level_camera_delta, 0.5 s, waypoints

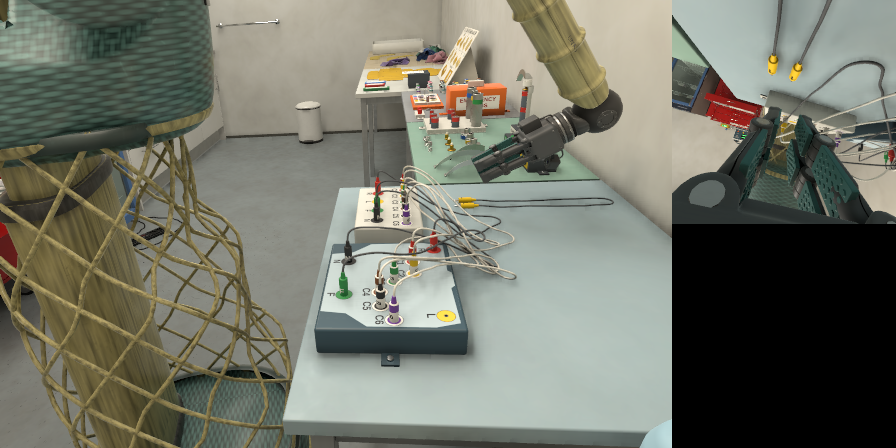R 293 328 914, -88 47 8, -9 0 -100, 19. Base. Camera 424, -3 43 90, 100 7 0

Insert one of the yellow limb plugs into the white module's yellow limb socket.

R496544500501500513500 B500500500
